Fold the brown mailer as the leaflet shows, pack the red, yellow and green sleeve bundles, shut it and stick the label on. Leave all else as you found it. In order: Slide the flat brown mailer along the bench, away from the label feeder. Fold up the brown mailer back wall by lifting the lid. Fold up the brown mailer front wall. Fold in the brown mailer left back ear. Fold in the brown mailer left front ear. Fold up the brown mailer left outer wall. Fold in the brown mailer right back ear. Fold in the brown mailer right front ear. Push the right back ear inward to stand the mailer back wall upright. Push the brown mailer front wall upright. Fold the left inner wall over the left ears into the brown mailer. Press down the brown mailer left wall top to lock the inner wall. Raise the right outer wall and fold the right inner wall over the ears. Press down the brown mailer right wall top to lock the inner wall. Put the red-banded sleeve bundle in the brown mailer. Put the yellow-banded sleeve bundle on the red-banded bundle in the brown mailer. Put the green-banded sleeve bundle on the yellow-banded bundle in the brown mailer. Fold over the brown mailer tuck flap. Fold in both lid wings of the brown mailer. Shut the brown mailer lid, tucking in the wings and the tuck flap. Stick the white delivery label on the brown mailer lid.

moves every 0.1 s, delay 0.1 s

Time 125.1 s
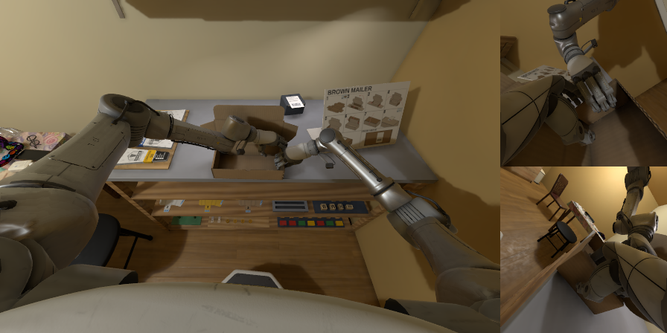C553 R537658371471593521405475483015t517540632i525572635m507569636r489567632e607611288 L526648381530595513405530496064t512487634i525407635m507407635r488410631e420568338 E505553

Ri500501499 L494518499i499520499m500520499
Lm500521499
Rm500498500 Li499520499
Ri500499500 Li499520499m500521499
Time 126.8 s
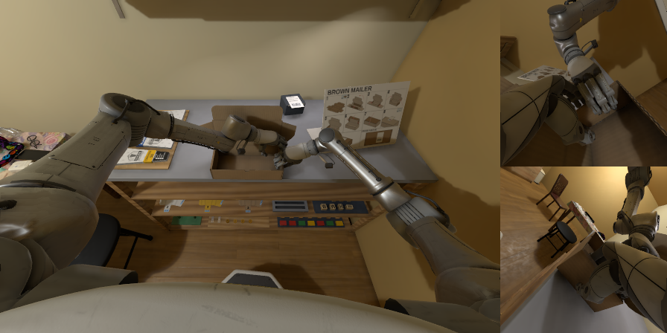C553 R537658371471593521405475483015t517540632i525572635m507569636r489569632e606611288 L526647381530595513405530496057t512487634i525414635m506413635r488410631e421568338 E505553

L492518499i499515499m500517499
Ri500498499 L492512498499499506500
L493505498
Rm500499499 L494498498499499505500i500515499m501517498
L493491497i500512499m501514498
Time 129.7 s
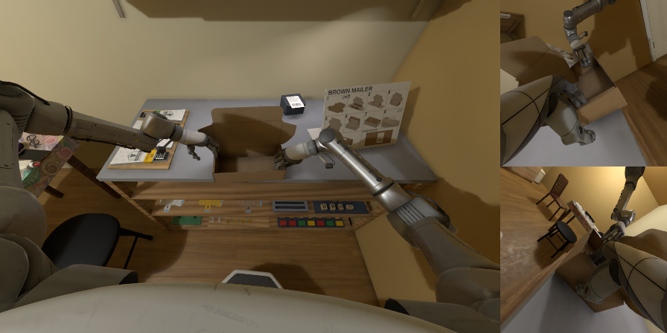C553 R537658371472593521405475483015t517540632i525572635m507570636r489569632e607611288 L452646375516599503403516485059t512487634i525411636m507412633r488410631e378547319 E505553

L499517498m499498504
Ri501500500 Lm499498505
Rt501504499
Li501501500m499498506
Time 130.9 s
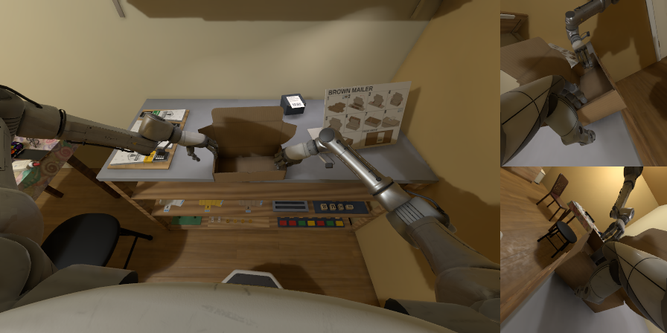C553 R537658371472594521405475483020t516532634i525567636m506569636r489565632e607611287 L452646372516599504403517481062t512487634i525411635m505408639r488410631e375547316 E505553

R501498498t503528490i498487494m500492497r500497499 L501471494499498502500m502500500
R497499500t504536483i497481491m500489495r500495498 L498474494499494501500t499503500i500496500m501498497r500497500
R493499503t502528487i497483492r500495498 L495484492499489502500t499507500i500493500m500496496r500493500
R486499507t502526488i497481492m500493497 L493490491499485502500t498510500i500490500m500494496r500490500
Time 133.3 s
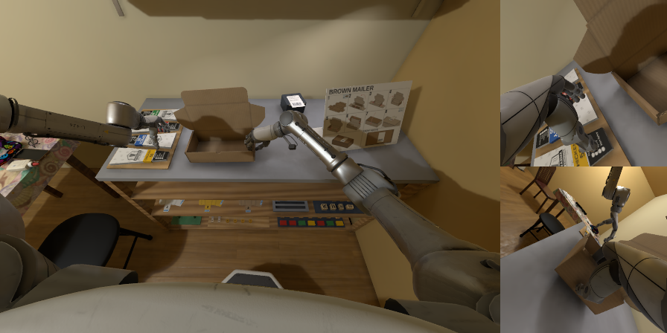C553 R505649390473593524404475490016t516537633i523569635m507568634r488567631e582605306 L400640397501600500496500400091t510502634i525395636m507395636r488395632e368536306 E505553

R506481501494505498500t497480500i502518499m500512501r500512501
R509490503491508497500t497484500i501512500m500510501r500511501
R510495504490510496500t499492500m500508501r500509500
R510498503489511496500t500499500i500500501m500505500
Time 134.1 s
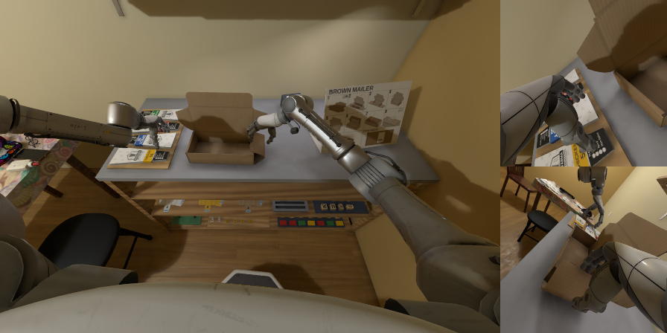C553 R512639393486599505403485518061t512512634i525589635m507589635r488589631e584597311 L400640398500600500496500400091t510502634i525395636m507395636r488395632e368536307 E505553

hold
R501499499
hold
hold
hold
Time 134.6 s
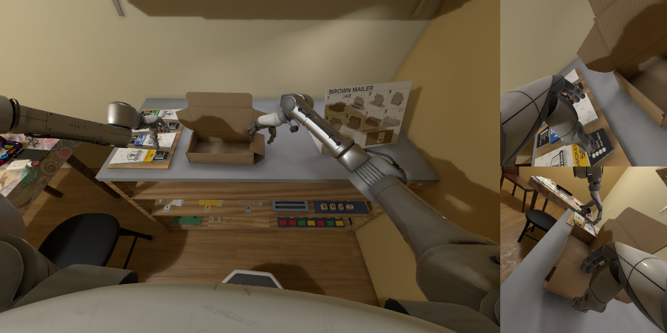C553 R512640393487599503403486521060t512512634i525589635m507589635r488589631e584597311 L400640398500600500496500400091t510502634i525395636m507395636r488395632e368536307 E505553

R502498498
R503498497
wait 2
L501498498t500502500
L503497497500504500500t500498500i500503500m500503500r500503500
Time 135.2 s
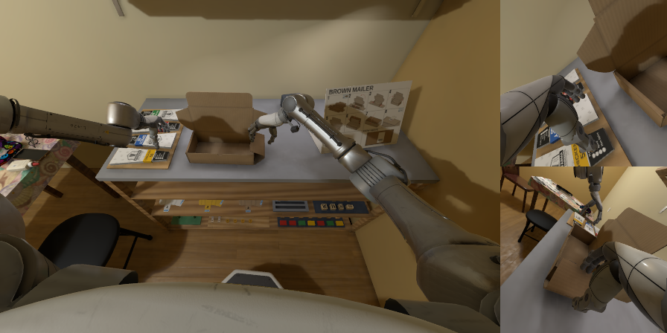C553 R513639393487599503403486521060t512512634i525589635m507589635r488589631e584597311 L400640398500600500496500400091t510502634i525395636m507395636r488395632e368536307 E505553

L505494496501510500500i500504500m500504500r500504500
L507492494502515499500i500504500m500504500r500504500
L508491493502517499500t500497500i500503500m500504500r500503500
L509491493502518499500
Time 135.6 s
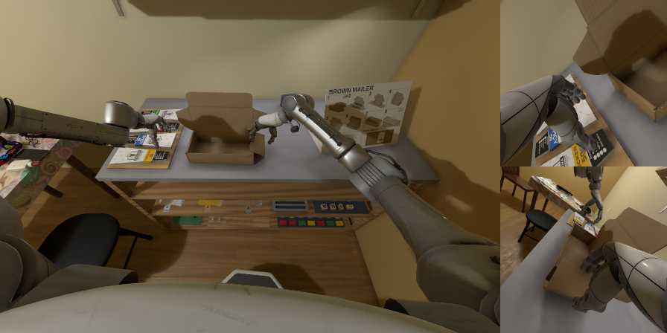C553 R513639392486599503403486521060t512512634i525589635m507589635r488589631e584597311 L402638396501600502483502401085t510500634i525399636m507399636r488399632e367535305 E505553

L510490493502519498500t500497500
L510490493502519498500t499500500
L509490493502518499500t500491500i500506500m500503499
L510491494501517499500t500500499i500501500m500500499
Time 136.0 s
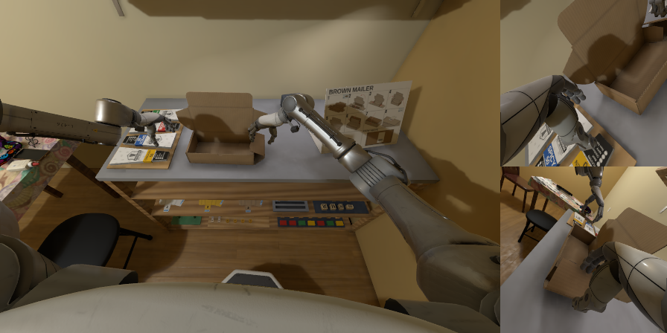C553 R513639393487599503403486521060t512512634i525589635m507589635r488589631e584597311 L406634394503600504456505410080t511498634i525401636m507401636r488400631e366532304 E505553

L511492495501517499500t500497500i500502500m500501500
L512493495501517500500t499503500i500497500m500498501
L513494495502516500500t500502500e506502509
L516495496502515500500m500499500e506504509
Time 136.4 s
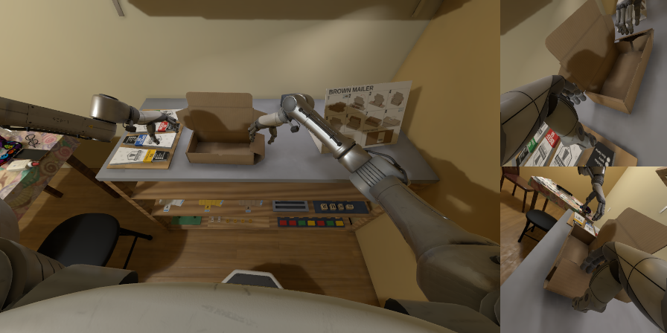C553 R513639393487599503403486521060t512512634i525589635m507589635r488589631e584597311 L410631392505600506435508425076t511495634i525403636m506402635r488400631e368529305 E505553

L517497497501515500500
L523497497501517501500
L529498499502518501500
L536501500502518502500
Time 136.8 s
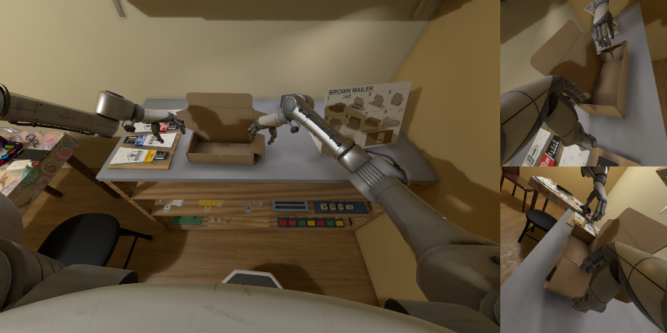C553 R513640393487599503403486521060t512512634i525589635m507589635r488589631e584597311 L419630391506600507416509446079t511497634i525402636m507401635r488400631e373530311 E505553

L541504501502518503500
L544506502502518504500
L545506503502519504500
L546506503502519504500
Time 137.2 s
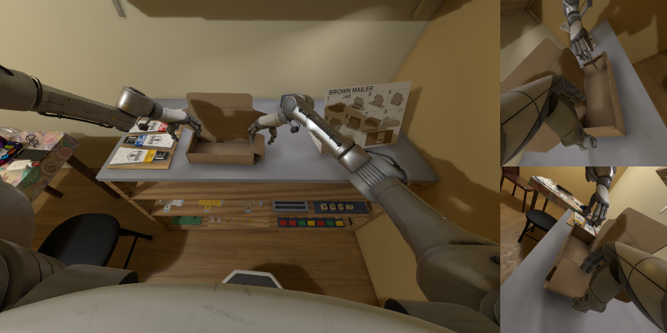C553 R513640392487599503403486521060t512512634i525589635m507589635r488589631e584597311 L436633392503600509404506471079t511497634i525402636m507401635r488400631e383532321 E505553

L544507502502518503500e532512524
L539511501502516503500e529518521
Rt500499500i500502500m500502500r500502500 L531517501502513503500
R501500497503500504500t500498500r500503500 L520526501502508502500
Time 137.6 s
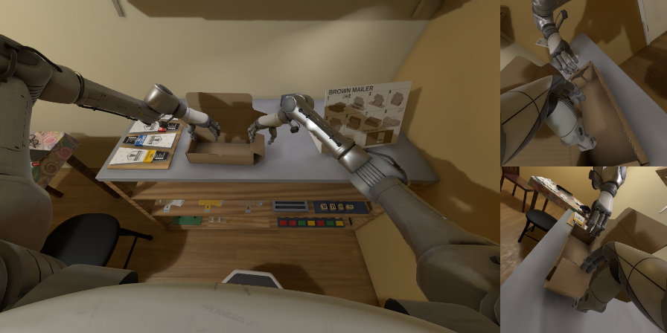C553 R512640392487599503403486521060t512512634i525589635m507589635r488589631e584597311 L452636393501599511400502494079t511497634i525402636m507401635r488400631e393535328 E505553

R503502496506500508500i500502500 L510534500501503500500
R505504494509500512500 L503536498
R505504494511500514500 L501533498
R506505493511500515500 L501527499
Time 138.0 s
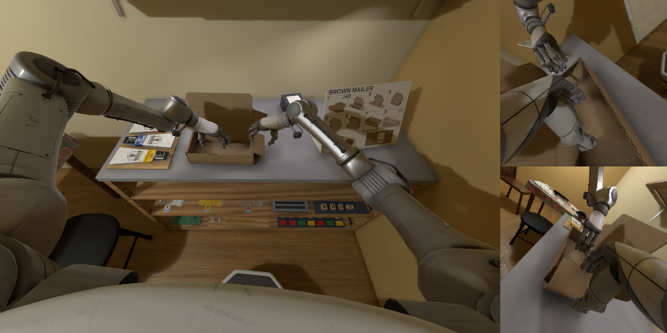C553 R513641392476597511405475519064t512511634i525591635m507591635r488592631e587603306 L457650394501599511400501502079t511497634i525402636m507401635r488400631e399547331 E505553

R506506493511500516500 L501523499
R505507493511500516500 L500516499
R503509493511501515500 L500511499
R501510494510503515500 L500507499
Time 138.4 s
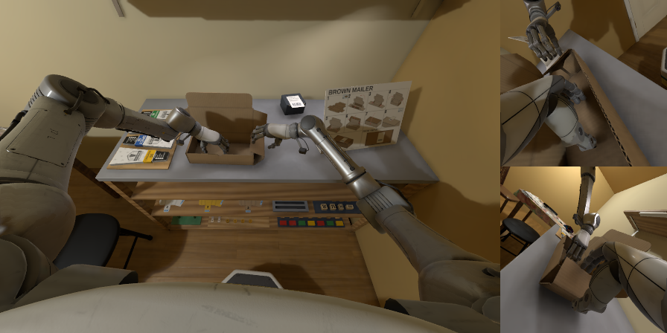C553 R514643390456586526414451513064t512511634i525591635m507591635r488592631e590613295 L457661394501599512400501502079t511497634i525402636m507401635r488400631e400556332 E505553

R498511494510504515500 L500506498
R494510495509504512500 L500506498
R490509496507504508500
R485505498505503503500 L500506499500501502500
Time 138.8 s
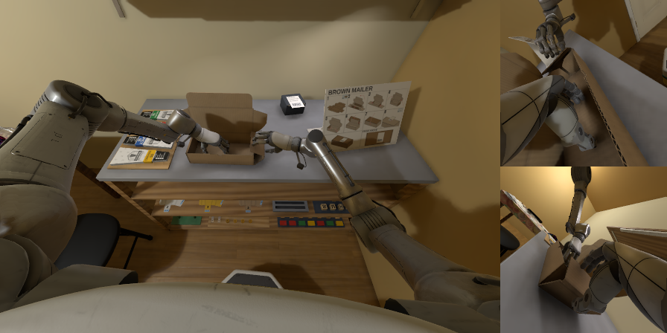C553 R512647389441570541426433508064t512511634i525591635m507591635r488592631e586623286 L458662395502599512400502501079t511497634i524402635m507401635r488400631e401558332 E505553

R480502499504502497500 Li501499500
R477500500502501491500e497496507
R477500500501501488500t500501500i500498500m500498500r500498500 Lt500499500
R485500501499500488500i500495500m500495500r500495500
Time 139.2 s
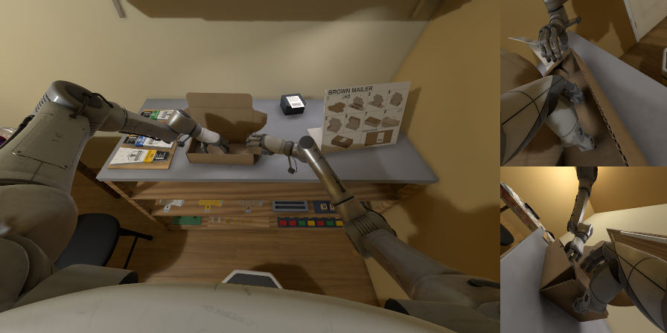C553 R504649389445569547424435506065t512510634i525591635m507591635r488592631e582625285 L458662395502599512400502502080t511497634i524402635m507401635r488400631e401559333 E505553

R492501500498499489500 Li502499500
R497503500498499489500i500495500m500495500r500495500
R498504500498499488500t501509500m500499500r500495500
R499504500497499487500t501520499i499492499m499497499
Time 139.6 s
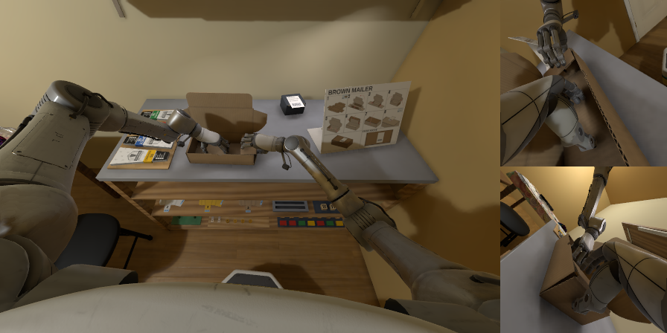C553 R500650389458579545414450507060t512510634i525586635m507586635r488587631e582622289 L458662395502599512400502502080t511497634i525401635m507401635r488400631e401559333 E505553

R499505500497499487500t501519498
R500505500498499487500t501518498i499489499m500494499r500497500
R500505500498499487500t500514498i500489499m500492500r500493500
R499506500498499487500t499513497i500489498m500492499r500493500 Li501500501
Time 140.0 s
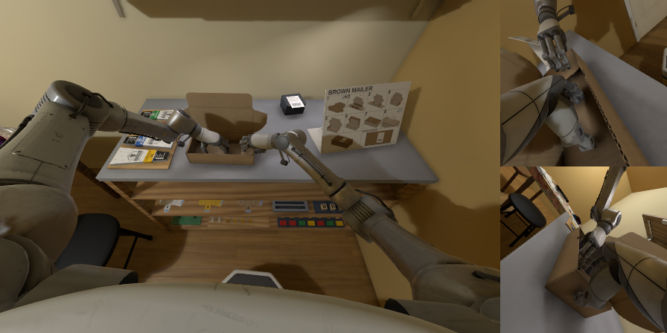C553 R501653389473587541406467507041t514524633i524579635m506582634r488582631e582619294 L458662395502599512400502502080t511497634i525401635m507401635r488400631e401558332 E505553

R498507499498499488500t499514497i500490498m500493499r500493500 Lt500499500
R499507499499499489500t499516496i500492498m500494499r500494500
R499507499499498489500t499516496i500494499m500495500 Li501499500
R500506500498498491500t499517496i500495500m500495500r500496500 Lt500499500
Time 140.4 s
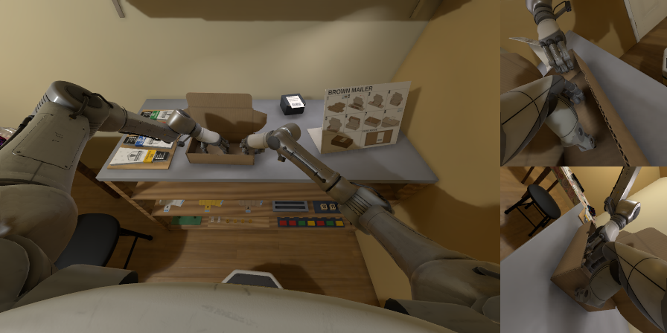C553 R502655390489592539401486507024t515531632i524567633m506573633r488574631e580615298 L458662395503599512400503502079t511497634i525402636m507401635r488400631e401559332 E505553

R500506500498498494500t498517495i500495499m500496499r500497500
R501505500498497496500t498518495i499493498m500495499r500496500
R501504500498495498500t498518494i499493498m500495499r500496500 Li501498500
R502503501497495501500t497517495i499493499
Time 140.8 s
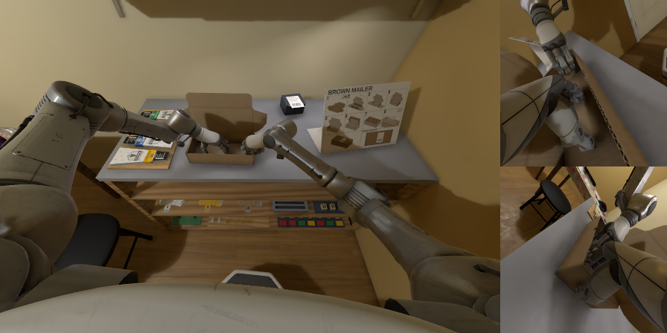C553 R503657390498593537400497504012t517537631i524563632m506567633r488569631e578612302 L457662395503599512400502502079t511497634i525402635m507401635r488400631e401559333 E505553

R502502502497495503500t497518494i500493499m500496500r500497500
R503502503497495504500t497518494i499491498m500496500r500497500 Lt500499500
R503501503497494504500t496519493i499489496m500495499r500496500
R504502504497494504500t496520492i498485494m500494498r500496500
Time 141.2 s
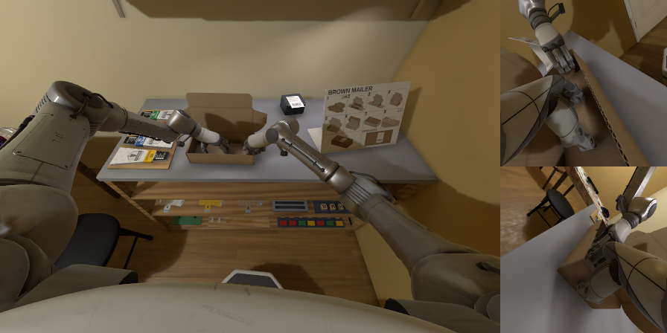C553 R505657391493594533400494497004t517542631i525562634m506563633r488565631e579609304 L457662395502599512400502502079t511497634i525401635m507401635r488400631e401559333 E505553

R504501504497495505500t496520491i498483493m500493497
R504501503497496508500t496521491i497482493m499491497r500497500
R504501502496497509500t495522490i497481492r500495498
R504501502496497510500t495522490i497480491m499490496r500494498
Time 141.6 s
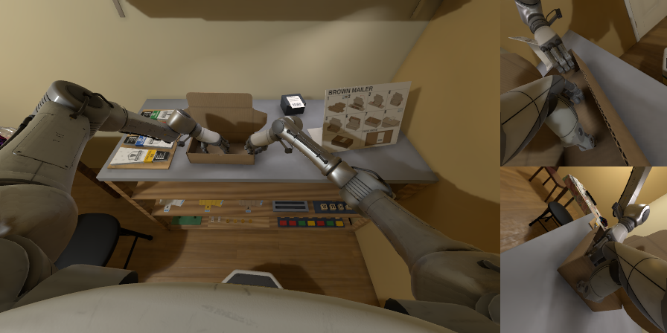C553 R506657391484595528401486490003t518544631i525563635m507563633r488562631e579607306 L458662395502599512400502502079t511496634i524400635m507401635r488400631e401559333 E505553

R504501502496497510500t495523489i497478490m500489495 Lt500501500i502500501
R503500501497498508500t494523490i497478491
R503500501498498505500t493523490 Li502501501
R502500501500499501500t493523490i500478490
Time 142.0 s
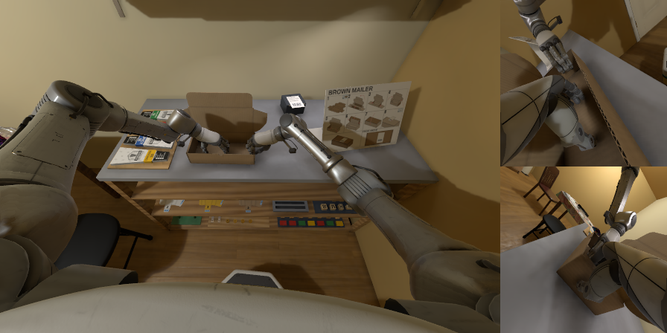C553 R506657391471593522405473487003t518544631i522563635m506562634r488561631e577606307 L458662395502599512400502502079t511496634i524400636m507401635r488400631e401559333 E505553

R501501500501500497500t492523490i494480491r501494498
Rt492523490i492485494 Lt500502500i503501500
R503501500501499499500t491522490
R502501500t491520491i494481492
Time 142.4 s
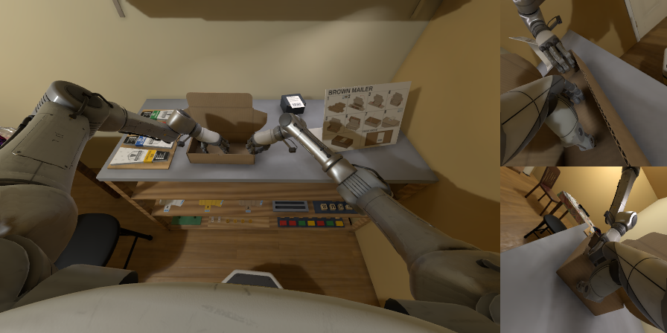C553 R506657391472594522404475487003t518543631i528563635m506562634r489561632e577606308 L458662395503599512400502501079t511496634i524401636m507401635r488400632e401559333 E505553

Rt490519491i495480491 Li503501500
Rt490520491 L500503497t500499500i502501500m500502500r500501500
Rt490520491i498479491m500489494 L500491497t501495500i501504500m500505500r500505500
Rt491522490i498479490 L501476497i500508500r500508500
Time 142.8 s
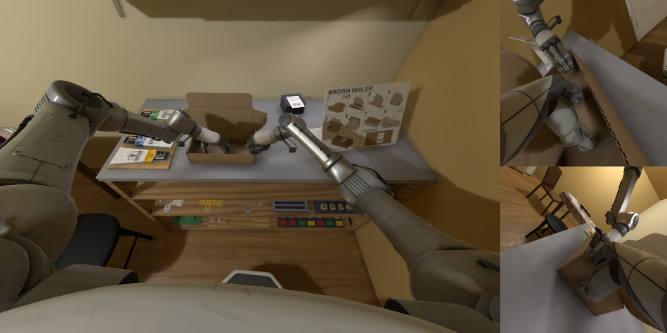C553 R506657391473594522404476485003t518543631i524563635m506562634r489561632e577606307 L458662395502599512400502501079t511496634i525400635m507401635r488400631e401558332 E505553

Rt491523490r500494497 L505465500500500500500t501495500i499505500m500505500r500505500
Rt491523489i495481491 L512465501500499498500t501495500i499505500m500505500r500505500
Rt491524489 L526471506500499495500t501495500i500504500m500505500r500504500
Rt491523489i497480491 L539478510500498491500t501487500i500508500
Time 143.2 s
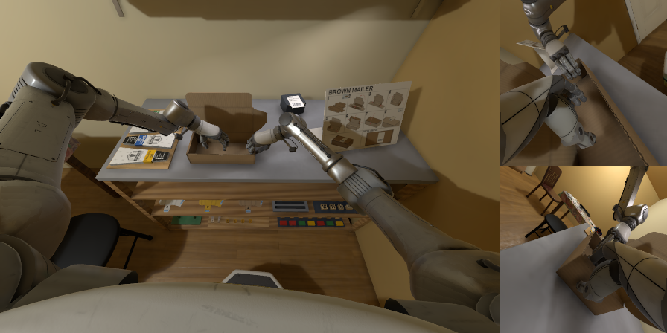C553 R506657391473594522404476486003t518543631i524562635m507561634r489560631e578606307 L460650395503599512400503501067t512491634i525407635m506408635r488407631e399548332 E505553

Rt491523490m499489494r500495498 L547482512499497489500t500499500i500501500m500501500r500501500
Rt491523490i499479491 L548484512499497488500t500501500i500500499m500501500e522515509
Rt491523490i499480491 L545487511500498489500i500498500e523515508
Rt491523490 L540492507501498492500
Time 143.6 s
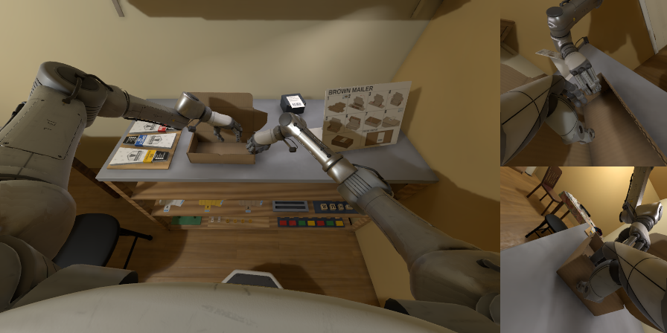C553 R506657391473594522404476486003t518543631i524562635m508561634r489560631e577606307 L481641400519598511402519497059t513486634i525411635m506411635r489410631e408552335 E505553

Rt491524490i497481492 L533500503501499495500
Rt491524490i495484493 L526506500
Rt491523490m498489494 L514504499
Rt491523490 L505501499
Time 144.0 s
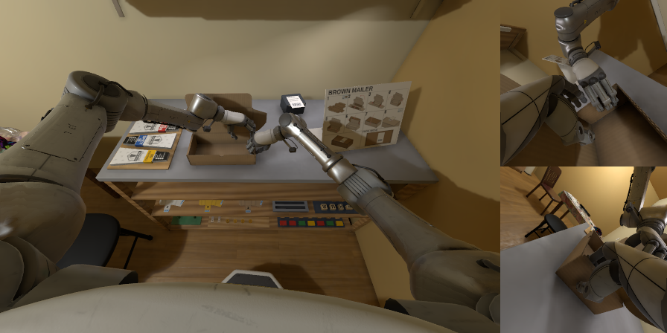C553 R506657391473594523404476486003t517542632i527562635m508561634r489560631e577606307 L493642402525596511403525496059t512487634i525411635m506411635r489410631e413556337 E505553

Rt491522491
Rt491523490m499488493
Rt491523490 L500500499
Rt491523490 L500506499500499501500
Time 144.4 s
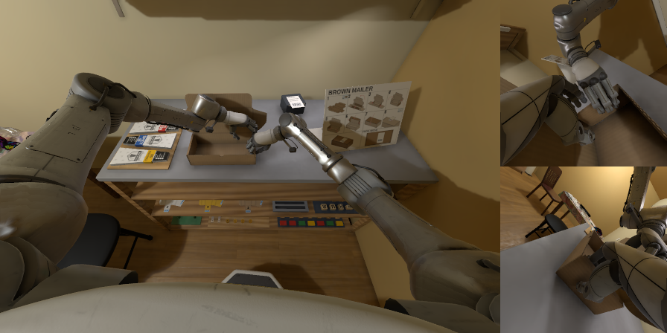C553 R506657391473594522404476486003t517542632i526562635m506561634r489560631e577606307 L495642402525596512403525496059t512487634i525411635m506411635r489410631e414557337 E505553

Rt491524489r501494497 L500511499
Rt492524489i496483492 L500511499500499500500
Rt492524489 L500509499
Rt492524489r500495498 L499507499i500501500
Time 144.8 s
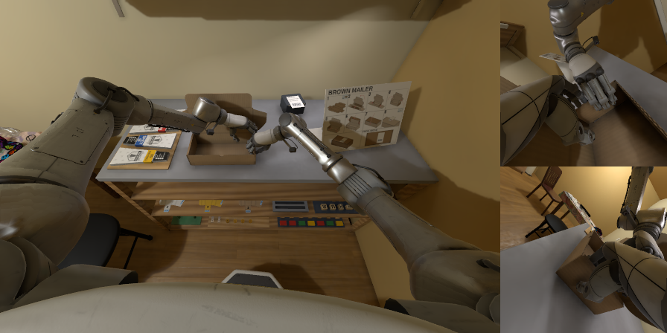C553 R506657391473594522404476485003t517542631i526562635m506561633r489560631e577606307 L494646402525596512403525495060t512487634i525410635m506411635r489410631e414560337 E505553

Rt492524489m500488493 L499509499
Rt492525489 L499511499i500504500
Rt492525489 L498513499
Rt492525489 L498515499i500507501
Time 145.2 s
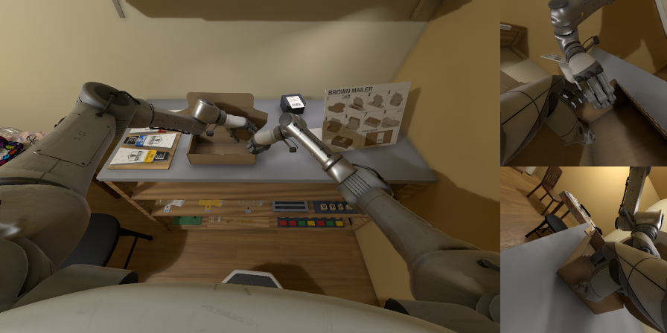C553 R506657392473594523404476485003t517542632i525562635m507561633r489560631e577606308 L494647403526596512404527495062t512487634i525406635m506411635r489410631e414562337 E505553

Rt492525489 L499516499i499510501
Rt492525489i497484493 L499518498i499513501
Rt496519493i498488495m499492495r500497499 L498519499i499516501
Rt497507498i499496499m500497499r500499500 Li499520501
